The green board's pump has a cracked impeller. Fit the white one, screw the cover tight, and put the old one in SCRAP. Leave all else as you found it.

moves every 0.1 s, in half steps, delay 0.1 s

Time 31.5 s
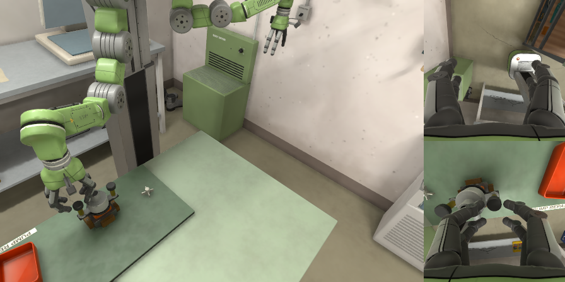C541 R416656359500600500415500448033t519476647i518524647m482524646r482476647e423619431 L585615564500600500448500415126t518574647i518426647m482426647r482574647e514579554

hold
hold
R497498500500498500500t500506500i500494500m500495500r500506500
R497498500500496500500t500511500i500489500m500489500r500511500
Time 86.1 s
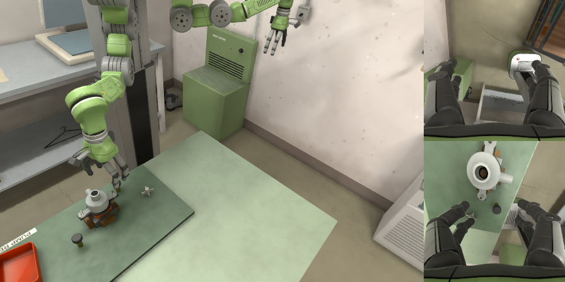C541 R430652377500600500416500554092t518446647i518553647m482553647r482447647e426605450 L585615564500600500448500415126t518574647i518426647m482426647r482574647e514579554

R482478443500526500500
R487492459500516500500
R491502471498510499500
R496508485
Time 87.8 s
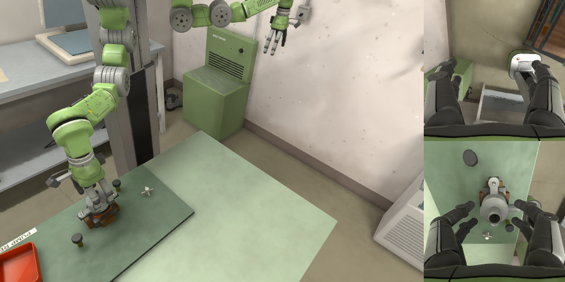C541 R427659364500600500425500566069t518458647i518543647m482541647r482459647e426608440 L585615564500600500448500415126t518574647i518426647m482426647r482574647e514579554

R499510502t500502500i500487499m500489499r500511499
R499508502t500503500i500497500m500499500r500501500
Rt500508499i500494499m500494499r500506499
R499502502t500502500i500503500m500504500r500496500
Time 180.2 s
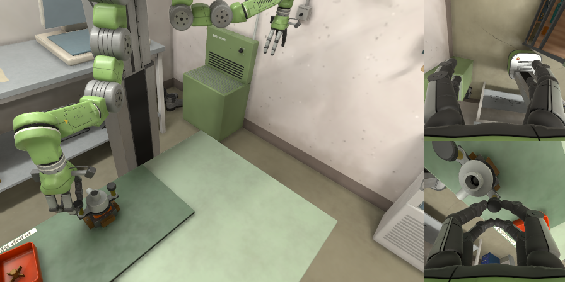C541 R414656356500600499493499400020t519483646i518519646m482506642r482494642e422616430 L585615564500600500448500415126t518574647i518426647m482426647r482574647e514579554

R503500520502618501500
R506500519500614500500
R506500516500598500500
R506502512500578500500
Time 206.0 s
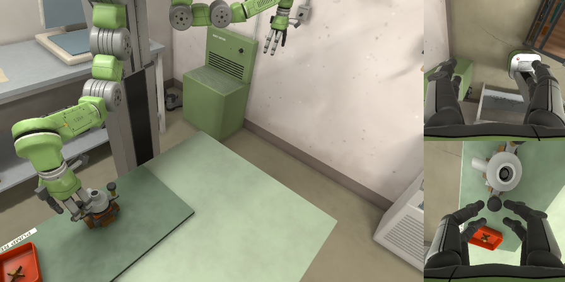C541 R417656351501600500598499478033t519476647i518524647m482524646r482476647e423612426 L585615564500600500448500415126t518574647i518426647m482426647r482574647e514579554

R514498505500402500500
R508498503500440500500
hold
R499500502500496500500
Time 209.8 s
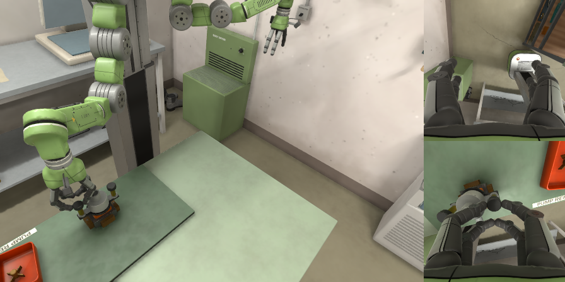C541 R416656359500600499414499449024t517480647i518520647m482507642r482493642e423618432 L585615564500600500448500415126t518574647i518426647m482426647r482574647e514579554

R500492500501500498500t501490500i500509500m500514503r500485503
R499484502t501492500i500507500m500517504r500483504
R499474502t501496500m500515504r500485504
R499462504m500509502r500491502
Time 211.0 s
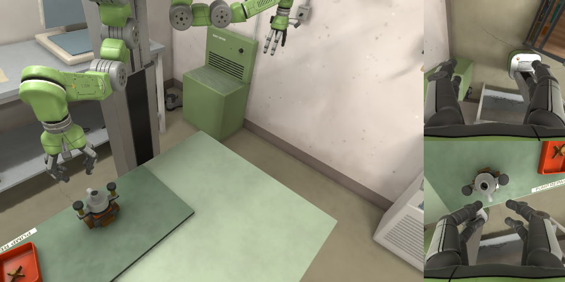C541 R417636371500600499414500449040t518472647i518528647m482528646r482473646e424601443 L585615564500600500448500415126t518574647i518426647m482426647r482574647e514579554

R500494517
R499500512
R498504506
R498504503
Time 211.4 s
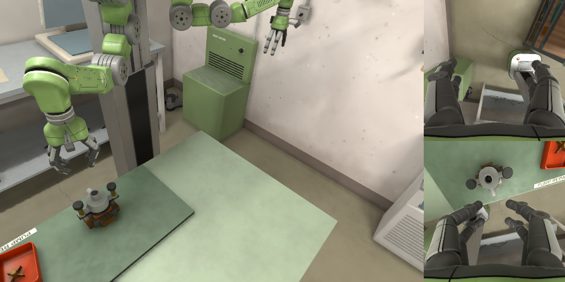C541 R417635374500600500414500449040t518472647i518528647m482528646r482473646e424600446 L585615564500600500448500415126t518574647i518426647m482426647r482574647e514579554

hold
hold
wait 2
R498500499
hold
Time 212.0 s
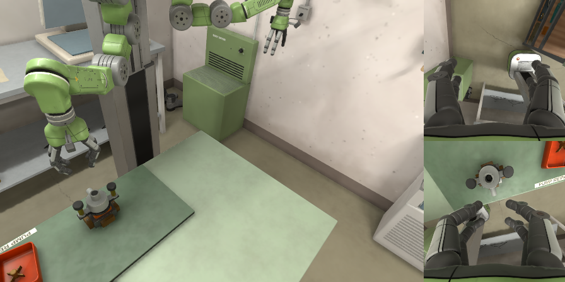C541 R417635374500600500414500449040t518472647i518528647m482528646r482473646e424601446 L585615564500600500448500415126t518574647i518426647m482426647r482574647e514579554

hold
R497500500
hold
hold
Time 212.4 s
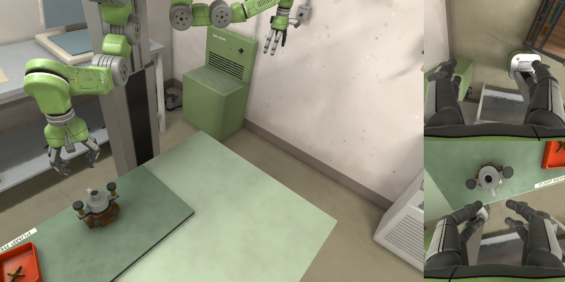C541 R417635374500600500414500449040t518472647i518528647m482528646r482473646e424601445 L585615564500600500448500415126t518574647i518426647m482426647r482574647e514579554

hold
hold
hold
hold
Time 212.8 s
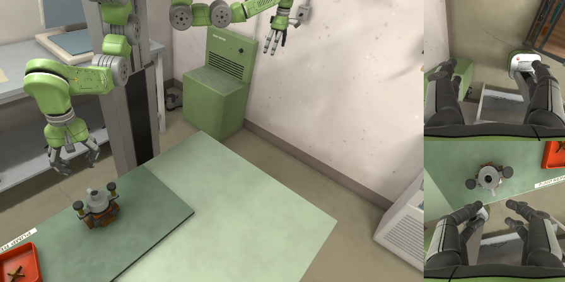C541 R417635374500600500414500449040t518472647i518528647m482528646r482473646e424601445 L585615564500600500448500415126t518574647i518426647m482426647r482574647e514579554

done
